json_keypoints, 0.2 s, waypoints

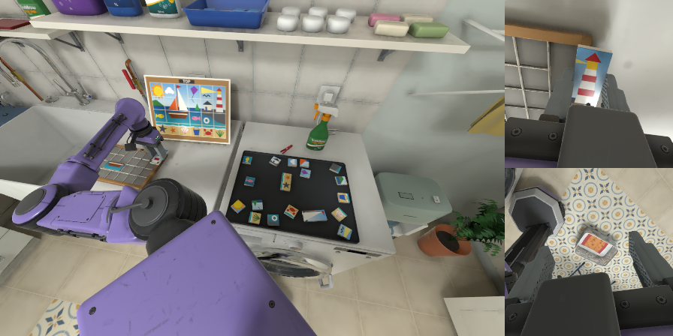R 257 -561 464, 0 0 -100, 0 -100 0, 94. L 112 690 57, 1 -1 -100, 58 -82 1, 37. Base. Head 50 52. Camera 98 58 608, 39 47 -79, 77 -64 0
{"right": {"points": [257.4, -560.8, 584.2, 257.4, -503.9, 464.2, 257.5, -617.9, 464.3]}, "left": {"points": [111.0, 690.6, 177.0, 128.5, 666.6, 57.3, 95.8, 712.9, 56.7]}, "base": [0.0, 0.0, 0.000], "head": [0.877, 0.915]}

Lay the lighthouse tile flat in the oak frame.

{"right": {"points": [257.8, -561.1, 583.8, 257.7, -504.2, 463.8, 257.8, -618.2, 463.8]}, "left": {"points": [84.9, 710.3, 169.0, 91.3, 702.3, 49.0, 79.1, 718.3, 48.9]}, "head": [0.875, 0.915]}
